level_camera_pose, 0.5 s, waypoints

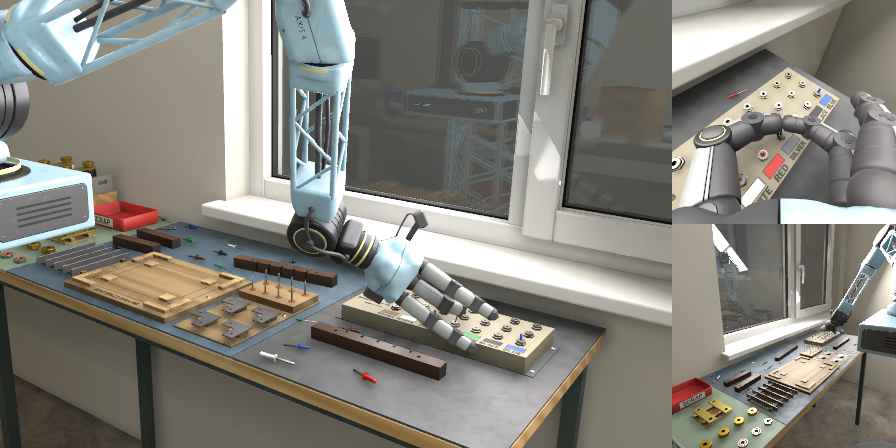R 218 443 1075, 87 49 1, 5 -5 -100, 0, tips 0 -13 158, 30 95 176, 0 7 160, -30 95 176. Camera 509, 1 27 96, 100 -2 0
R555611519587549501505495400000t500500500i500500500m500500500r500500500

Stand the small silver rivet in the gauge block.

R553611518587550501505495400000t500504497m500494496
